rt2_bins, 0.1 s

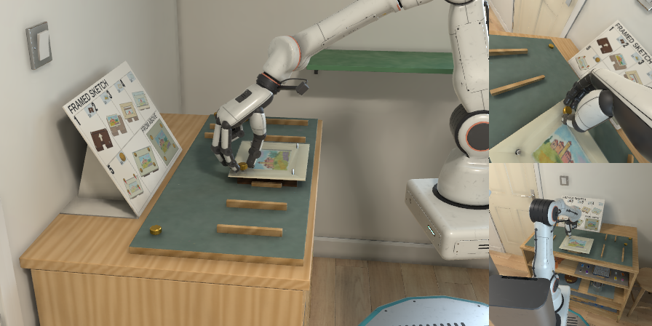R 629 -51 74, 0 -1 -100, 96 28 -1, 22, tips 19 42 177, 33 84 177, 9 86 177, -14 61 79, -31 59 72. Base. Camera 709 1332 664, -6 -92 -39, -100 7 -1

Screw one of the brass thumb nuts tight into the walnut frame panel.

0 131 128 129 128 128 128 213 128 127 128 128 129 128 128 129 128 128 128 128 128 128 128 128 128 128
